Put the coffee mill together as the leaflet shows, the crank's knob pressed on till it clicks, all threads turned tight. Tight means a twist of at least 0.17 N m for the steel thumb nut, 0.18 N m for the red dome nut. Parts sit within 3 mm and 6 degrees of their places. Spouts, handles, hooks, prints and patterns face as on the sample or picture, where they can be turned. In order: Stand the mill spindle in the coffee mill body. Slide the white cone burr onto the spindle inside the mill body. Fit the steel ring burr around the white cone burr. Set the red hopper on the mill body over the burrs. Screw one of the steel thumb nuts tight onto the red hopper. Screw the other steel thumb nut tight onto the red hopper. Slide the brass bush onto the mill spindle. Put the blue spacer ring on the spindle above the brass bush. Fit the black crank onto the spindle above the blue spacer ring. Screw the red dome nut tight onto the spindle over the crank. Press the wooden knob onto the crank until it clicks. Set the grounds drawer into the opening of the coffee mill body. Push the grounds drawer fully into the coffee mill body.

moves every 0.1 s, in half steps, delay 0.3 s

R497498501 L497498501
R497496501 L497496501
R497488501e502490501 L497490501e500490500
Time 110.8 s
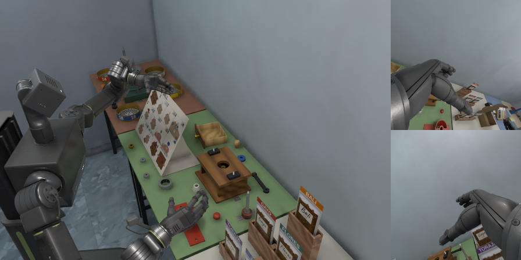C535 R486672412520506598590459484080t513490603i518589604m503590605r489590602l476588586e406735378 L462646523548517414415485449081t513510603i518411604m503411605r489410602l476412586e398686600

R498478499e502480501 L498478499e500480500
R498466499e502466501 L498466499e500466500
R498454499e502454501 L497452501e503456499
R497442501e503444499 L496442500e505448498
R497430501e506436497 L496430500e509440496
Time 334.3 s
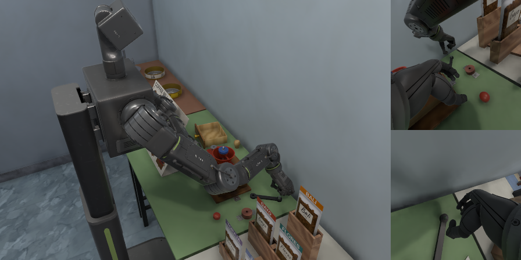C535 R576754492489599509580514442017t514518590i514561592m506536562r492534556l482533550e511690447 L511741484507594466402500481043t513488604i520433605m506433605r492466556l482467550e455695564

hold
hold
hold
hold
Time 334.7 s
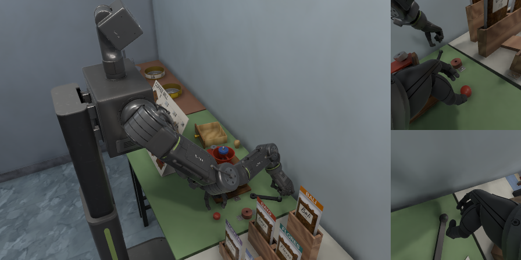C535 R576754492489599509580514442017t514518590i514561592m506536562r492534556l482533550e511690447 L509754474507593464402500480043t513488604i520433605m506433605r492466556l482467550e452700554

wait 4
L499500502
hold
hold
hold
L498500501
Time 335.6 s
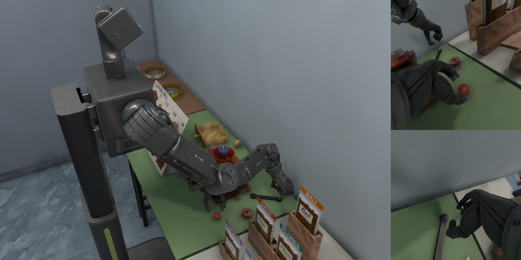C535 R576754492489599509580514442017t514518590i514561592m506536562r492534556l482533550e511690447 L509755474508593463402500480043t513488604i520433605m506433605r492466556l482467550e451700553

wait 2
L498508499
L499518498
L499528496
L500532494
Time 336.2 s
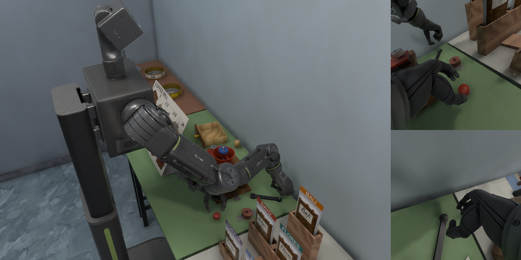C535 R576754492489599509580514442017t514518590i514561592m506536562r492534556l482533550e511690447 L509755474508593464402500480043t513488604i520433605m506433605r492466556l482467550e451700553

L500532494
L500530494e504500487
Le505498491
L501512498500502500500
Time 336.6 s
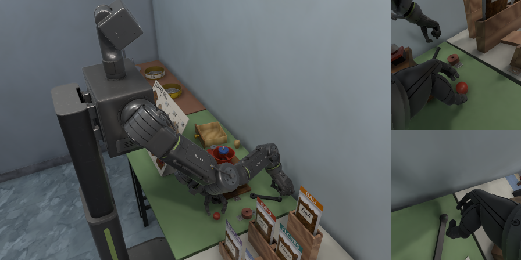C535 R576754492489599509580514442017t514518590i514561592m506536562r492534556l482533550e511690447 L509759473508593464402500480043t513488604i520433605m506433605r492466556l482467550e450701551

L498504499
Lt500496500i500503500m500503500
L498498501t500494500i500505500m500505500
Li500505500m500505500
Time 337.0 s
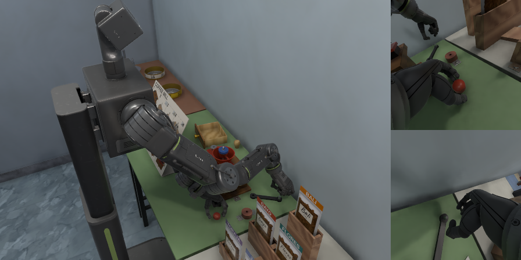C535 R576754492489599509580514442017t514518590i514561592m506536562r492534556l482533550e511690447 L510763472507593463402500480043t513488604i520433605m506433605r492466556l482467550e451701549

Lt500495500i500505500m500505500
Lt500496500i500505500m500505500
Lt500496500i500505500m500505500
Lt500496500i500505500m500505500
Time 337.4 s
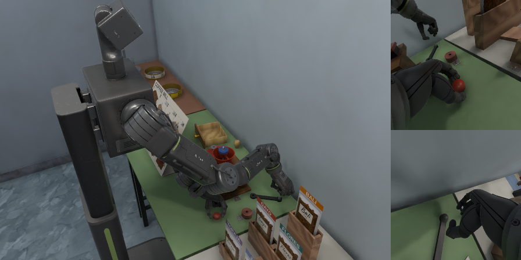C535 R576754492489599509580514442017t514518590i514561592m506536562r492534556l482533550e511690447 L509763472507593463402500481033t513483604i520438605m506438605r492466556l482467550e451701549

Lt500499500i500505500m500505500
Lt500498500i500501500m500501500
Lt500493498i499502499m499502498r500500499
Lt501487497i499503499m499504498r500500497l500500498
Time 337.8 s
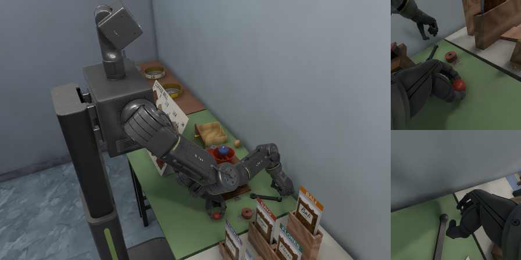C535 R576754492489599509580514442017t514518590i514561592m506536562r492534556l482533550e511690447 L510763472507593463402500481025t513480605i520443606m506443606r492466556l482467550e451701549

Lt501487497i499505499m500505498
Li499506498m500506498
Lt500493499i499505499m500505499r500500498l501500498
Lr500500498
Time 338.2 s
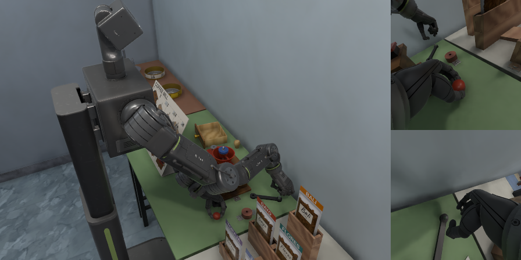C535 R576754492489599509580514442017t514518590i514561592m506536562r492534556l482533550e511690447 L510763472507593463402500480023t513479604i520443605m505443605r492466554l482467549e451701549

Lt500492498i500504499r500500498l501500498
Lr500500498l500500498
hold
Lr500500498
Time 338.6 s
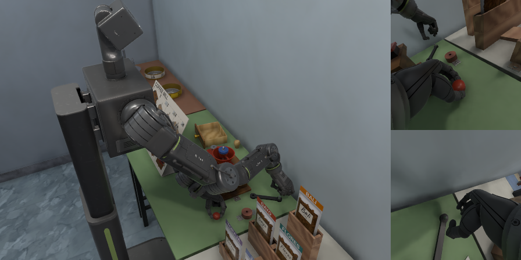C535 R576754492489599509580514442017t514518590i514561592m506536562r492534556l482533550e511690447 L509763472507593463402500480023t513480605i520444605m505443605r492466552l483467546e451701549

L498496501
L498482501
L499462504r500499499l500499499
L497440518
